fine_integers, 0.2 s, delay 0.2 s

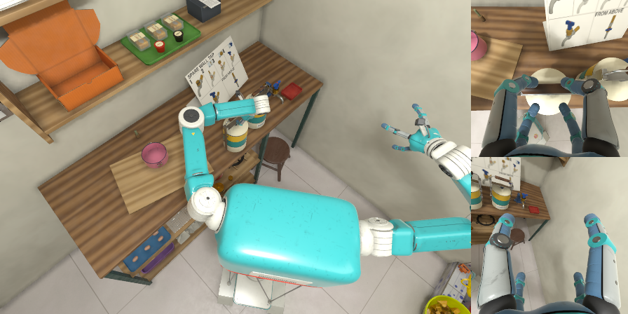R 369 -333 577, 84 21 -50, 17 -98 -12, 126, tips 0 -73 123, 72 0 123, 0 72 123, -72 0 123. L 561 240 275, 35 45 -82, 91 5 42, 51, tips 0 32 123, 32 0 123, 0 -32 123, -32 0 123. Base. Camera -210 153 1252, 48 6 -87, 16 -99 3
36851,-33318,57689,-25631,-1334,-14580,12610,0,-7255,12322,7237,0,12328,0,7239,12327,-7238,0,12328,56126,23997,27462,-19331,-22528,-9381,5099,0,3206,12309,3204,0,12317,0,-3233,12322,-3156,0,12339,0,0,0

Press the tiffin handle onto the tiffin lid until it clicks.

36800,-33341,57697,-25622,-1336,-14594,12610,0,-7253,12323,7235,0,12329,0,7235,12329,-7235,0,12329,53658,20695,33310,-19324,-22526,-9367,5032,0,3223,12296,3227,0,12360,0,-3239,12286,-3137,0,12346,0,4,-2
